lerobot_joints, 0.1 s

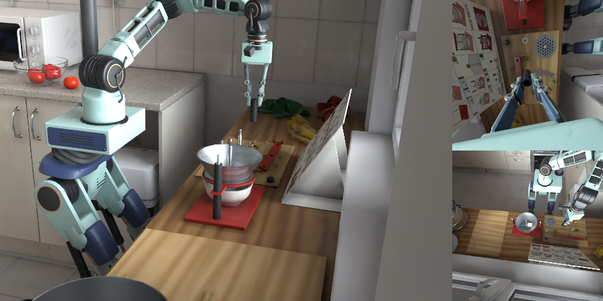R joints -75 56 -92 98 57 87 57, 476 168 243, 0 1 -100, -98 -18 -1, 21. Torso joints 345. Base. Camera 794 -1444 663, -23 91 -34, 97 26 3
{"j1.pos": -74.7, "j2.pos": 55.9, "j3.pos": -91.9, "j4.pos": 98.2, "j5.pos": 56.5, "j6.pos": 86.9, "j7.pos": 56.6, "grip.pos": 15, "t1.pos": 344.8, "forward.pos": 0.0, "left.pos": 0.0, "turn_left.pos": 0.0}

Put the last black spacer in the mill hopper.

{"j1.pos": -71.2, "j2.pos": 52.5, "j3.pos": -94.6, "j4.pos": 99.1, "j5.pos": 52.4, "j6.pos": 87.8, "j7.pos": 50.5, "grip.pos": 9, "t1.pos": 344.0, "forward.pos": 0.1, "left.pos": -0.1, "turn_left.pos": 0.0}
